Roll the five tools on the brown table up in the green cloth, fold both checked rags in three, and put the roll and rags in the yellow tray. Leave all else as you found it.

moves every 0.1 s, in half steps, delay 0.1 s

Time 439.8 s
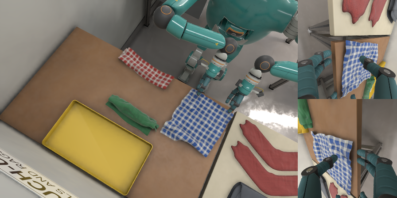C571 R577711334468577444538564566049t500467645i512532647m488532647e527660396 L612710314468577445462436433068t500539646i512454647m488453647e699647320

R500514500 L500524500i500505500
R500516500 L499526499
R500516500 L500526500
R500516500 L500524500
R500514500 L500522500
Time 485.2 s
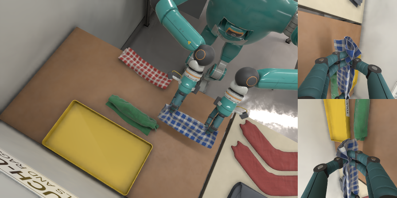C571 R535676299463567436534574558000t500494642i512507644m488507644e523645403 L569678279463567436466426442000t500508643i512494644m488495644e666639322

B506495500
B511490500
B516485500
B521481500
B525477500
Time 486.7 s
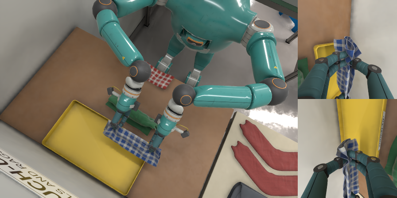C571 R478676281463567436534574558000t500494642i512507644m488507644e469645386 L512678262463567436467426442000t500508643i512494644m488495644e611639306

B534468501
B531471501
B527474500
B523478500
B519482500
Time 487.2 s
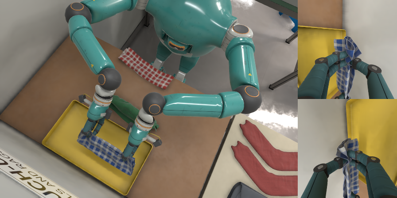C571 R455677274463567436534574558000t500494642i512507644m488507644e445645379 L490678255463567436467426441000t500508643i512494644m488495644e588639299

B514487500
B509491500
B504496500
hold
hold
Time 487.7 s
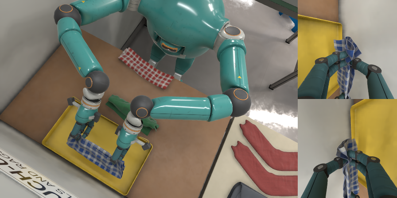C571 R448676272463567436534574558000t500494642i512507644m488507644e436645376 L482678252463567436467426441000t500508643i512494644m488495644e579639296

hold
hold
hold
hold
hold
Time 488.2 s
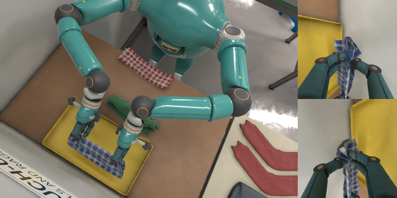C571 R448676272463567436534574558000t500494642i512507644m488507644e436645376 L483678253463567436467426441000t500508643i512494644m488495644e579639296

hold
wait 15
R497516497494500503500 L497514497494500503500
R496530493487500507500 L493530493487500507500
R493538490486500508500 L492538491486500508500
R493536490486500508500 L492536491486502508500
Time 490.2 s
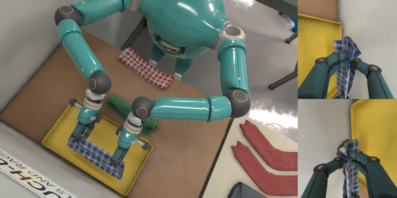C571 R448680271461562432532578554000t500494642i512506644m488507644e435647376 L482682251461562432469422446000t500508643i512494644m488495644e579641295

R494536491486500508500 L493534493486502508500
R493538493486500508500 L494536491486500508500
R494536491486500508500 L492536491484500510500
R494536491486502508500 L492534491486500508500
R494536491487502507500 L493534493487502507500
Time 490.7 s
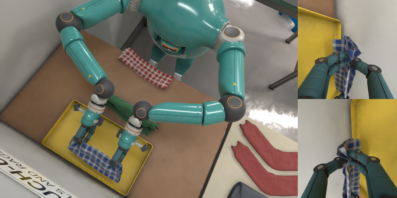C571 R446690268456550425525587543000t500494642i512506644m488507644e433655377 L480691249456549425475413457000t500508643i512494644m488495644e579649293

R496532493490500507500 L494532494491502506500
R496530493491500506500 L497532494491500506500e493520498
R497530494493500504500 L497530494491498506500
R500526503494500503500 L501524501
R504520510 L506520509
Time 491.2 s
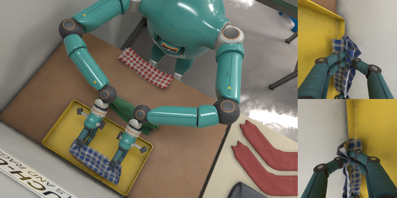C571 R445698267454541421521591535000t500494642i512506644m488507644e433662376 L479699248454541421480409465000t500508643i512494644m488495644e578656293

R507516513 L508518511
R507518513501500499500 L508518511
R508516514504500499500 L507516513503500497500
R508512514507500496500 L508514514507500496500
R507510513509500494500 L508510514509500494500
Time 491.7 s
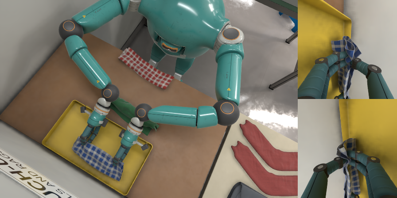C571 R447703270454542422521591537000t500494642i512506644m488507644e432665377 L481704251454542422478409463000t500508643i512494644m488495644e579658292

R507510513507500496500 L508510511507500496500
L504506507506500497500
R501502501501500499500
hold
hold
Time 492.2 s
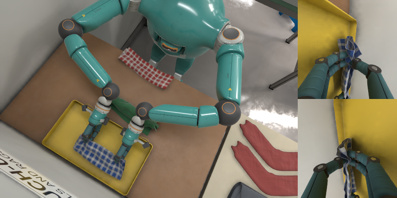C571 R448705272456547424524588540000t500494642i512506644m488507644e432664378 L482706253456547424476412459000t500508643i512494644m488495644e580658292

hold
hold
R503502500
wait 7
R503496506506500497500e501484499 L504498504503500497500
R506492511511500494500 L507494510509500494500
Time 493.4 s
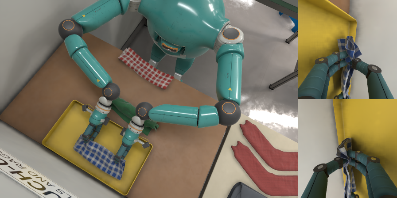C571 R448705272456547424524588540000t500494642i512506644m488507644e432664377 L482706253456547424476412459000t500508643i512494644m488495644e580658292

R507488513513500493500 L510490513510500493500
R508490511513500493500 L508490514510500493500
R508494511511500494500 L508494511510500493500
R507498513509500494500 L508498511509500494500e504482501
R507502513507500496500 L508502511509500494500
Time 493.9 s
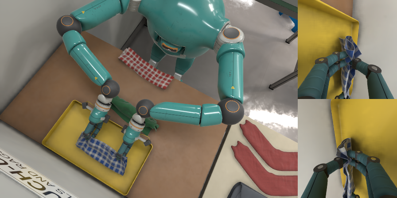C571 R450703275458557429529582549000t500494642i512506644m488507644e432659378 L484704256458556428471417452000t500508643i512494644m488495644e581654292

R507502510507500496500 L506502511510500496500
L503502506506500497500
R501500501
hold
hold
hold
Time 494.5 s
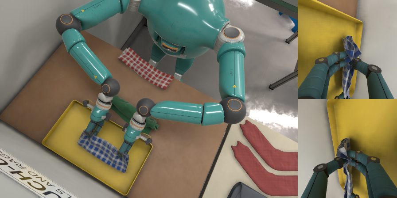C571 R451704278460562432531579553000t500494642i512506644m488507644e432658378 L485705258460561432469421447000t500508643i512494644m488495644e581652292

R499506501506500497500 L501506501504500499500
R500510503509500494500 L503512503510500496500
R501512504510500493500 L503514503511500494500
R501514504510500493500 L500512503510500493500
R500514500514500492500 L499512501514500492500
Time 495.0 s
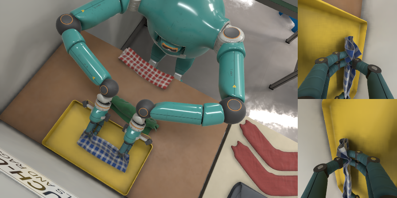C571 R451706278462567436534574558000t500494642i512506644m488507644e432658378 L486707259462567436466426442000t500508643i512494644m488495644e581652292

R499512496516500490500 L497512497516500490500
R499510493517500489500 L497512494517500489500
R497512494517500489500 L497512494519500490500
R496508496519500490500 L497508494517500489500
R497504494517500492500 L497504494516500490500
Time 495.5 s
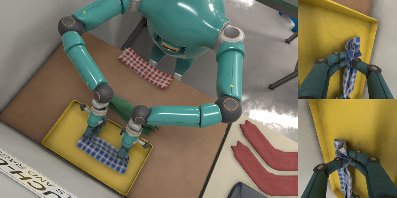C571 R451710278469579447540561568000t500494642i512506644m488507644e434658375 L486711258469579447460439432000t500507643i512494644m488494644e578652293

R497502494516500490500 L497502494516500490500
R497504497516500490500 L499502496516500490500
Li500515493
hold
R500500500500500500500 L500500500500500500500
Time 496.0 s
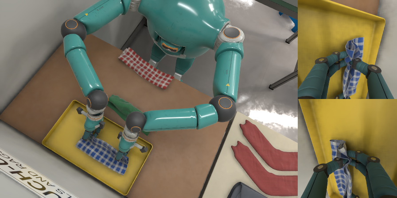C571 R451710277474587457544550575000t500494642i512506644m488507644e438658372 L485711258474586457456450426000t500507643i512494644m488494644e573652294

hold
hold
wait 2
R501500501506500497500t500516492i500487495m500486494 L503502500506500497500t500482490i500513494m500513494
R501500501509498494500t500514493i500489495m500488495 L503502503509500494500t500485492i500511495m500511495
R503500503510498493500t500509496i500493497m500492497 L503500503510498493500t500490495i500507497m500507497
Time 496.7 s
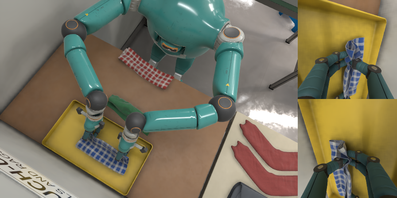C571 R451710277476588459545547576000t500494642i512506644m488507645e438658371 L485711258476588459455452424000t500507643i512494644m488494644e573653294

R503502503510500493500t500499500i500501500m500501500 L500500503511498494500t500500499i500498501m500498501
R503500503510500493500t500491503i500507502m500507502 L501500504511500494500t500507502i500492502m500492502
R503500503511500494500t500489503i500509502m500509502 L503502503510500493500t500509502i500490502m500490502
R503500503511500494500t500489503i500510502m500510502 L503500503510500493500t500510503i500490502m500489502
R503500503509500494500t500494501i500506501m500506501 L501498504511500494500t500506501i500494501m500494501
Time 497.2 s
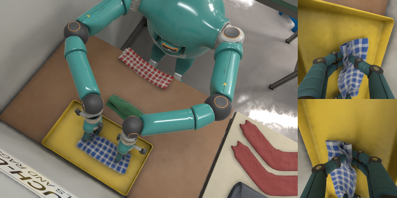C571 R452711278481593468547537580010t500486645i512513646m488513646e440658369 L486712259481593468453463420010t500514645i512487646m488487646e570653295

R501498504509500494500t500496500i500504500m500504500 L501498504510500496500t500504500i500496500m500496500
R503498506509500494500t500497500i500503500m500503500 L501498504509500494500t500504500i500497500m500496500
R503498503509498494500t500497500i500503500m500503500 L503498503509500494500i500497500
R503498503509500494500t500496500i500504500m500504500 L501498504509500494500t500504500i500496500m500496500
R503496503507500496500i500504500 L503498506507500496500t500503500m500497500
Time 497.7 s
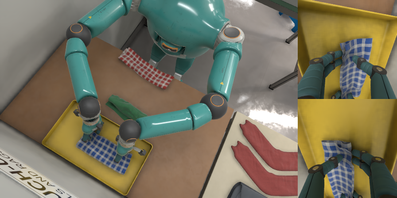C571 R452710279486596476548528583023t500479646i512519647m488520647e443658367 L487711260486596476452473417023t500521645i512480647m488480647e566653297

R503496506506500497500t500497500m500503500 L503498503504500496500t500504500i500496500m500496500
R501496504506500497500t500496500i500504500m500504500 L503496503503500497500i500496500m500496500
R501498504i500504500 L503496506504500499500t500504500i500496500m500496500
R503498506504500499500t500496500i500504500m500504500 L503496506504500499500t500504500i500496500m500496500
R501496504504500499500 L503498503503500497500t500503500
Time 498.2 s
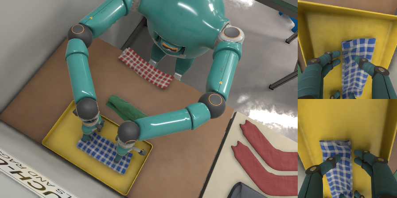C571 R453710281489597481549522584033t500474646i512525647m488524647e445657365 L487710262488597481451478416034t500526645i512475647m488475647e565653297

R501496501 L501498501503500497500
L501500501
hold
hold
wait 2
R499498496497500500500t500503499i500498499m500497499 L497496494496500501500t500498499i500502499m500502499
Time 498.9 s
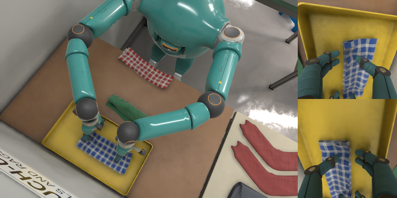C571 R453709281489598482549521585038t500472646i512527647m488527647e445657365 L488710262490598482451480415038t500528646i512473647m488473647e564653298

R494494491494500503500t500507498i500494498m500494498 L494492491493500504500t500492498i500506498m500506498
R493490490491500506500t500502499i500498499m500497499 L493490490491500506500t500499500i500501500m500501500
R496490490491500506500t500509498i500493499m500493499 L493490490491502506500t500492498i500506499m500506499
R496492490491502506500t500501501i500499501m500499501 L493490490491502506500t500499501i500501501m500501501
R494492489491502506500t500502501i500498501m500497501e497488506 L494490489491500506500t500497501i500503501m500504501
